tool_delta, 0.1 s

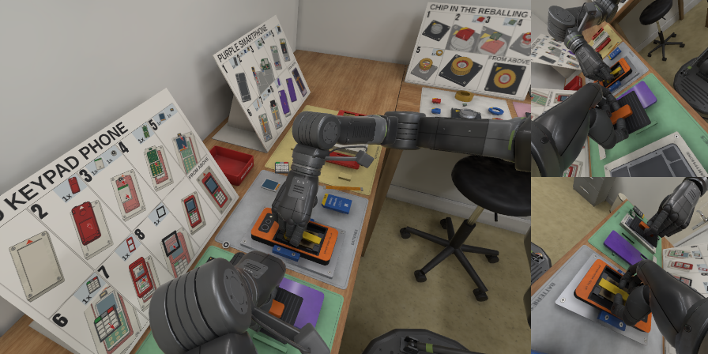R 68 515 393, 1 100 1, -40 1 -91, 4, tips 18 33 107, 18 60 109, 6 44 66, -10 42 59, -22 41 53. L -2 464 216, 0 100 1, -41 1 -91, 7, tips 17 -31 107, 18 -61 108, 6 -45 65, -10 -43 58, -22 -41 53. Base. Camera 1358, 0 67 75, 100 1 0

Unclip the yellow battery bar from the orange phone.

R501500499500500500496t501513492i502486492m500500499r499501499l500500500 L500500500500500500493t500498499i500505497m500500500r500500500l500500500 B500500500
